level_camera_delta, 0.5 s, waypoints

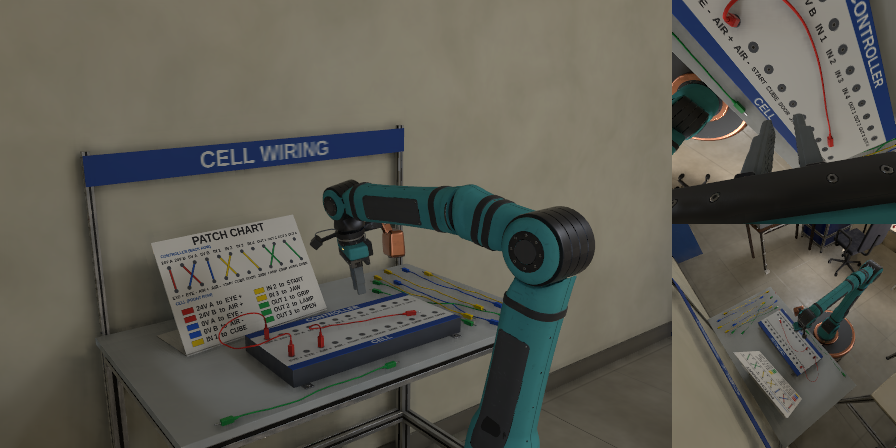R 47 521 1474, 15 99 8, -26 -4 97, 23. Camera 694, 0 24 97, 100 2 0

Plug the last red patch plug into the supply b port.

R554519575522451449500
